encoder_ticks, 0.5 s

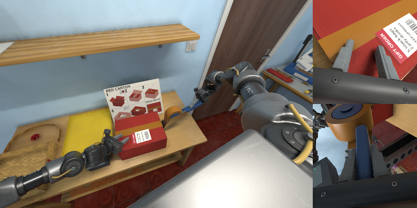R joints 77 51 -135 44 -41 94 -81, 452 -473 240, -17 90 -41, -8 -42 -90, 22. L joints 55 27 -102 100 -2 -29 -114, 500 -18 159, 45 -67 -60, -83 -56 0, 40. Torso joints 929. Base. Head -28 48. Camera 117 -40 824, 59 -31 -74, -47 -88 0
2920,2625,516,2553,1587,3122,1124,22,2670,2351,886,3181,2023,1719,749,40,929,0,0,2048,1731,2593

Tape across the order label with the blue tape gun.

2884,2614,555,2537,1592,3109,1130,0,2669,2348,883,3168,2010,1722,756,40,929,0,0,2048,1731,2593
